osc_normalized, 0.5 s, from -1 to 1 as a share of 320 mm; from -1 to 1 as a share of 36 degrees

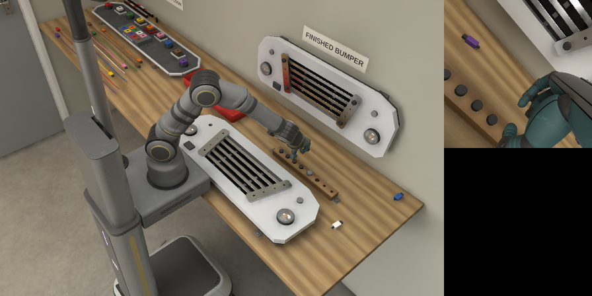R 486 -229 103, 0 0 -100, 100 1 0, 15, tips 14 20 90, 14 59 91, 5 36 63. Base. Camera -377 -865 1162, 44 56 -70, 78 -62 0

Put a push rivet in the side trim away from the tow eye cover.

[0.056, -0.013, -0.160, 0.000, 0.000, 0.000, 0.61, 0.000, 0.000, 0.000, 0.000, 0.000, 0.000, 0.000, 0.000, 0.000, 0.000, 0.000, 0.000]
